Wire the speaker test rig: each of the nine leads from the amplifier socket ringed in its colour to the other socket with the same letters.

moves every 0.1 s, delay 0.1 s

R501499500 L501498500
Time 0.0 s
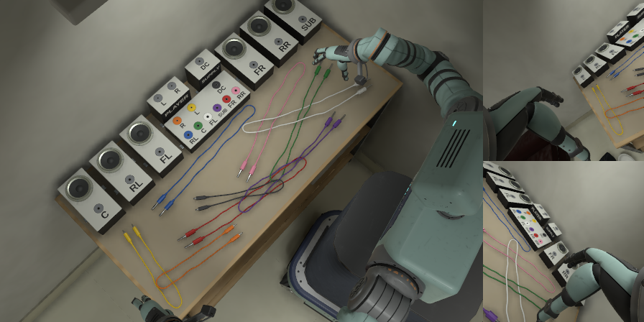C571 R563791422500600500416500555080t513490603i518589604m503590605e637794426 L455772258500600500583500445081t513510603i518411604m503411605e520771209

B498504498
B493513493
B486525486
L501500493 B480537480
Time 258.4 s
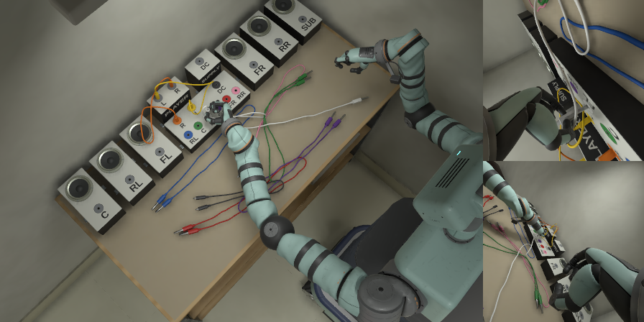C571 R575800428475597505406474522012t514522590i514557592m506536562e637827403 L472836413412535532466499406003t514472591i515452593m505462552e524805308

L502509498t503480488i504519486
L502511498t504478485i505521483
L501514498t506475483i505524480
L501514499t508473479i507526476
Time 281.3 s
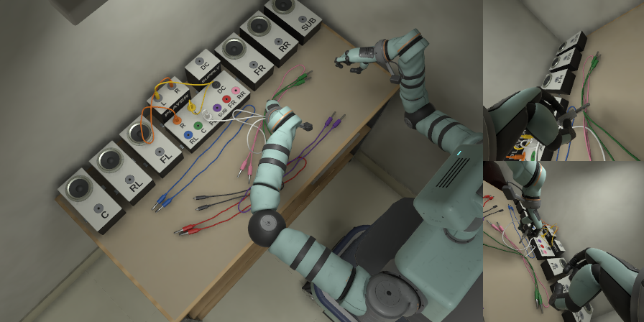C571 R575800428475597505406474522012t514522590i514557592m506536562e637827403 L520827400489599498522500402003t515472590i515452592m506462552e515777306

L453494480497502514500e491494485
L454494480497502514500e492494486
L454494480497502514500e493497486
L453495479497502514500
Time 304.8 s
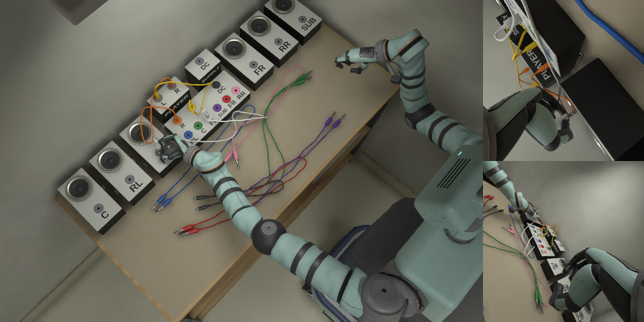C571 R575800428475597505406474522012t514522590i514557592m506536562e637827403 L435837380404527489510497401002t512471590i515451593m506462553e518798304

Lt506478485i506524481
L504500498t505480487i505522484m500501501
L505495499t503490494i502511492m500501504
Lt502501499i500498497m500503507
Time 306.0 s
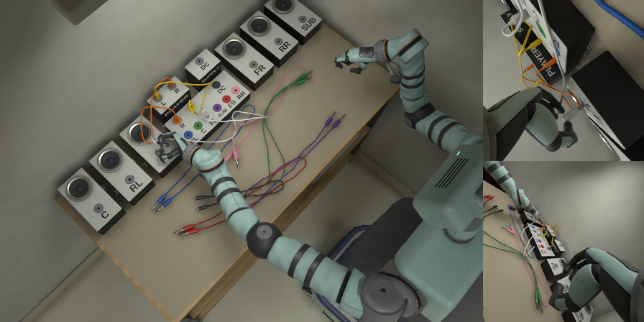C571 R575800428475597505406474522012t514522590i514557592m506536562e637827403 L435833380404527489510497401010t515476590i515445591m506463562e515795301

Lt500499500
Lt500498500i500503500
Lt500495500i501505500
hold
Li501505500
Li500505500
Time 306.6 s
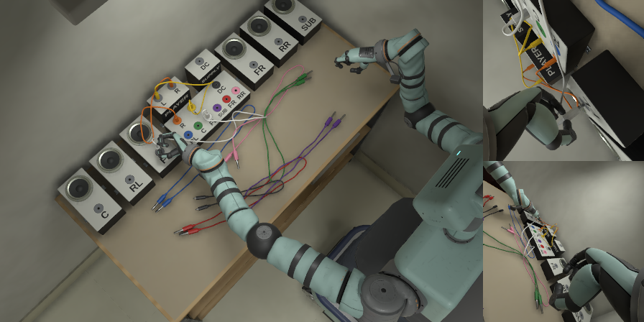C571 R575800428475597505406474522012t514522590i514557592m506536562e637827403 L435833380404527489510497401004t515473590i515449592m506463562e515795301

Lt500501499i500502499
Lt501497497i501505496m500500498
Lt501492495i502508494m500500497
Lt501491496i502509495
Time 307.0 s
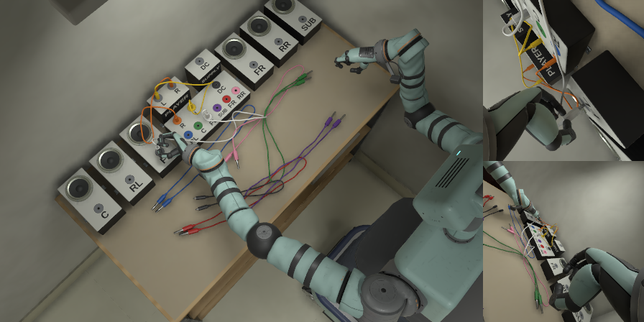C571 R575800428475597505406474522012t514522590i514557592m506536562e637827403 L435833380404527489510497401004t515473590i515451592m506463562e515795301

Lt501489496i502511495m500500497
Lm500500497
hold
Li501511494m500500497
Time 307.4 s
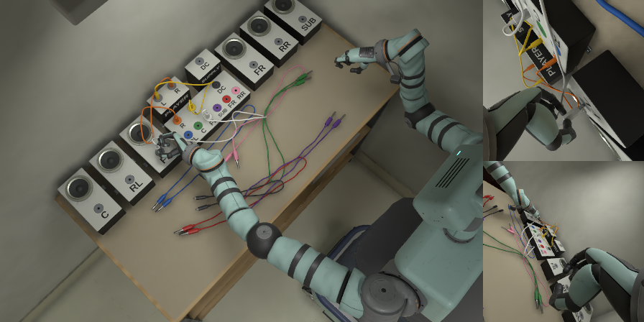C571 R575800428475597505406474522012t514522590i514557592m506536562e637827403 L435833380404527489510497401003t515472591i516451592m506463558e515795301

Lt500492496i500509495m500500498
L503499498t500497499i500503499m500500501
L504498499t501501500i501499500
Lt501502500i501498500
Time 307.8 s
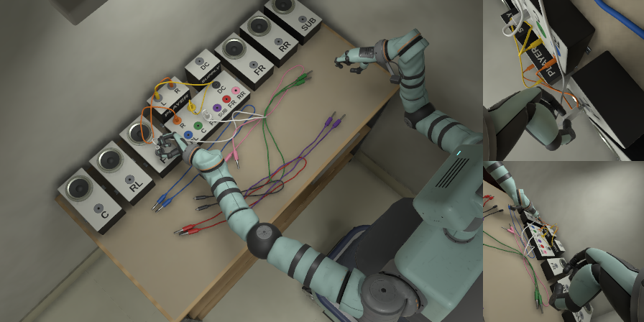C571 R575800428475597505406474522012t514522590i514557592m506536562e637827403 L435833380404527489510497401003t514473591i515451592m506463556e515795301

Lt501503500i501497500
L500498498t500504500i500495500m500500502
L498498498t499502500i499496500m500500503
L498498497m500500504
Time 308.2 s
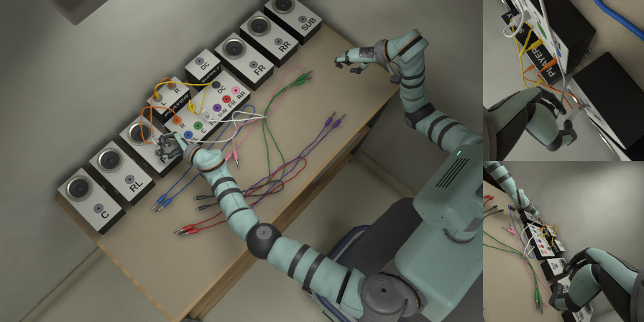C571 R575800428475597505406474522012t514522590i514557592m506536562e637827403 L435833380404527489510497401007t515475591i516448592m506463558e515795301

L498498497
hold
Lm500500501
hold
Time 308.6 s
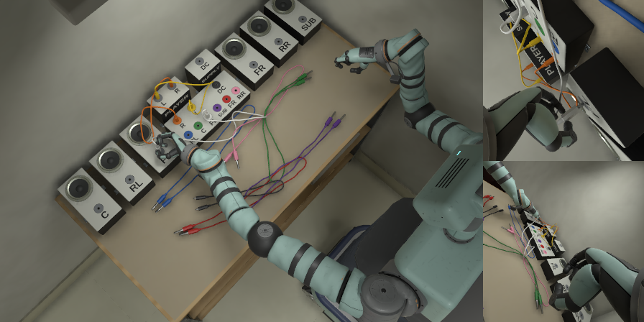C571 R575800428475597505406474522012t514522590i514557592m506536562e637827403 L434833380404527489510497401009t515476591i515445592m506463561e515795302

hold
Lt500495500i500506500
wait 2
Lt500502499i500501499
Lt501498498i501505497m500500499
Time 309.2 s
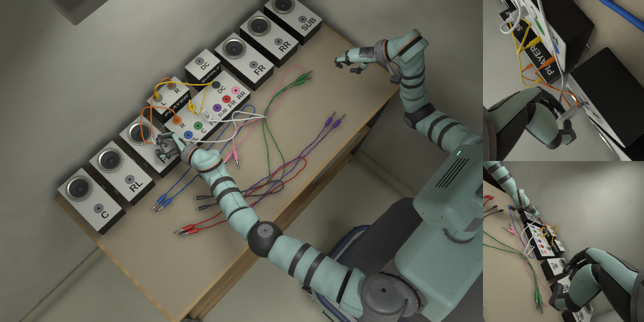C571 R575800428475597505406474522012t514522590i514557592m506536562e637827403 L434833380404527489510497401004t514473591i515449593m506463562e515795302

Lt501493496i502509495m500500497
Lt501490495i502511494
Lt501490495i502511494m500500497
Lm500500497
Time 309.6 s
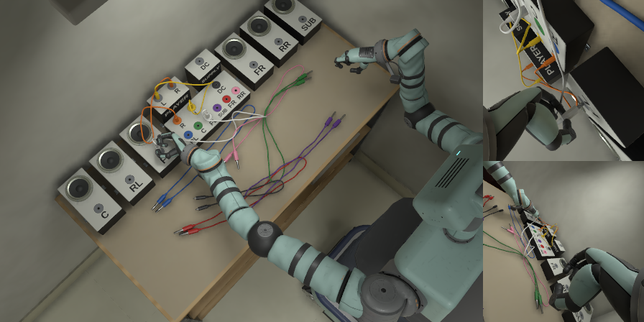C571 R575800428475597505406474522012t514522590i514557592m506536562e637827403 L433833380404527489510497401003t515472590i516451591m506463560e515795302

hold
Lt501490496m500500497
Li500511494
hold
